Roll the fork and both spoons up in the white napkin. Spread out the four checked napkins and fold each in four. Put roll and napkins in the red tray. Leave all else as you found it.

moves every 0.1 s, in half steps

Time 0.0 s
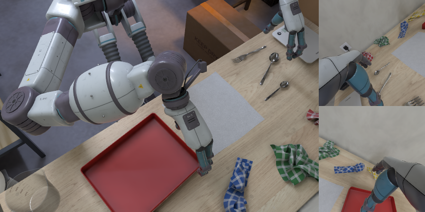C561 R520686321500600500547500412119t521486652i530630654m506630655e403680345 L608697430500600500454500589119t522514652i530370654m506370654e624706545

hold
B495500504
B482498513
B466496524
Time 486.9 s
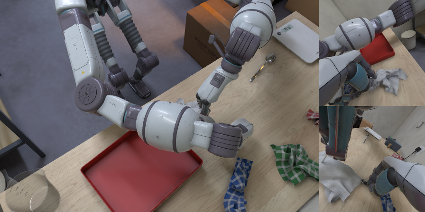C561 R561732343501600500579499561000t519548652i531562653m506561652e445701369 L537713370500600499560500580000t517450650i532440654m504435655e598696486

Lt505473488i498515491m502510494
Lt504481493i499508496m501506497
R500526496t501503500 Lt504491496i502503498m501504498
R500532496 Lt505499499i506499500m501502499
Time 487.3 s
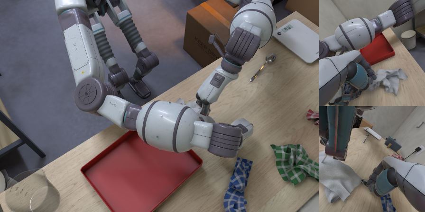C561 R561732343501600500579499561000t520548652i531562653m506561652e445701369 L537713370500600499560500580000t517444648i532442653m504435655e598696486

R500538496 Lt501507501i501493502m500500501
R498544496t501503499 Lt501507502i500494503
R498548496 L502506496
R499552494 Lt502494499i499505498m501503498
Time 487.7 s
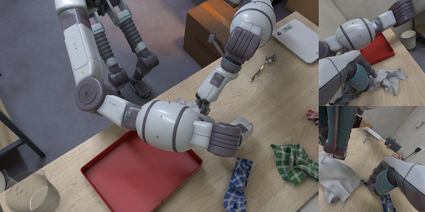C561 R562732344501600500579499561000t519548653i531561652m506560651e445701369 L536712370500600499560500580000t518451650i533435656m504435656e598696486

R499554494 Lt503480493i498514493m501507495
Lt505471488i498518490m501510494
R499556494 Lt504478491i498513493m501508496
Rt501503499i501506503 Lt504488495i502509496m501505498
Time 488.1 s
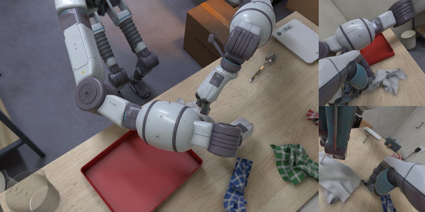C561 R562733344501600500579499561000t519547653i531560652m506559651e445702370 L536712371500600499560500580000t515443648i528439653m504436654e598696486

Lt504496498i504505499m501503499
R497558492 Lt501505501i498494503m501501500
Rt500504499 Lt500510502i498492503m500499500
Li500494502m500499500
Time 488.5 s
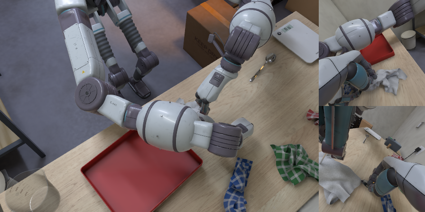C561 R562733344501600500579499561000t519547653i531559652m506559651e446702370 L536712371500600499560500580000t518444648i533441654m505435655e598696486

Rt500503499
Lt501501501i499500500m500501500
Ri501508503 Lt503486497i498509496m501505498
Lt504474491i498517492m501509496
